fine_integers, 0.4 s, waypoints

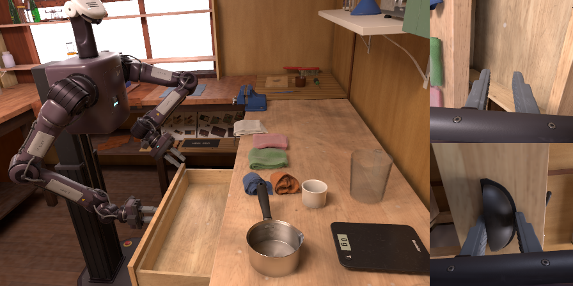R 296 -197 769, 100 -3 2, -2 0 100, 33. L 359 -27 911, 75 -15 -65, -66 0 -75, 27. Base. Camera 684 -1155 1514, -14 90 -42, 99 12 -7
29589,-19675,76945,12123,11706,11917,3337,35886,-2670,91072,-16918,18153,-9324,2738,0,0,0

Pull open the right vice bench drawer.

27768,-19770,76903,12170,11726,11894,37,35813,-2680,91106,-16907,18147,-9325,2738,-7,-2,-1
